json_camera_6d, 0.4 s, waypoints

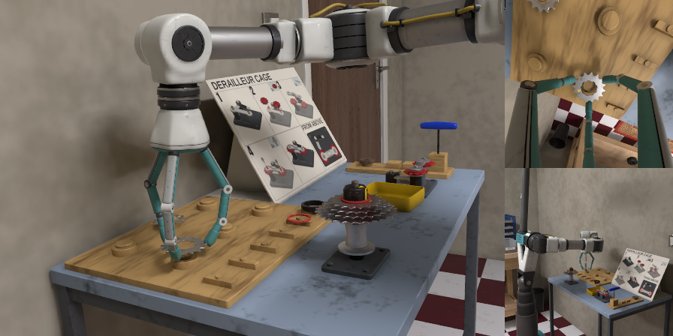R -103 112 752, 0 97 24, 78 15 -61, 62, tips 0 -37 199, 32 19 199, -33 19 199. Camera 322, -7 -97 -23
{"arm": {"position": [-0.103, 0.112, 0.752], "rotation": [0.625, -0.187, 0.758, 0.781, 0.150, -0.607], "gripper": 0.062, "thumb": [0.000, -0.037, 0.199], "index": [0.032, 0.019, 0.199], "middle": [-0.033, 0.019, 0.199]}}

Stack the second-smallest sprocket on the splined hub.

{"arm": {"position": [-0.070, 0.062, 0.739], "rotation": [0.237, -0.200, 0.951, 0.931, 0.328, -0.163], "gripper": 0.047, "thumb": [0.000, -0.031, 0.198], "index": [0.024, 0.014, 0.198], "middle": [-0.025, 0.014, 0.198]}}
